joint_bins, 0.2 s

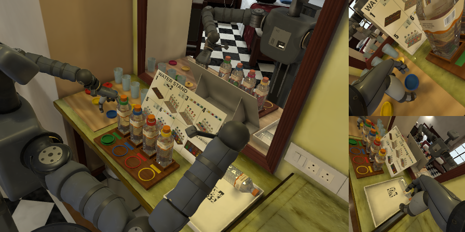R joints 97 86 -64 87 109 -92 -28, 442 -501 312, 0 0 -100, 82 57 0, 24, tips 15 20 124, 15 74 126, 6 44 74, -10 40 66, -22 39 60. L joints 81 59 -93 115 55 -55 46, 531 200 53, -1 1 -100, -94 35 1, 65, tips 15 -7 124, 24 -86 125, 6 -87 125, -10 -40 66, -22 -39 59. Torso joints 642. Base. Camera -126 -820 966, 59 53 -62, 71 -70 7

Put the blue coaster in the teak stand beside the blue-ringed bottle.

128 128 128 128 128 128 128 63 128 128 128 128 128 128 128 128 128 128 128 128 128 128 128 130 127 126 123 132 130 124 172 128 128 128 128 128 128 128 128 128 128 128 128 128 128 128 128 128 128 128
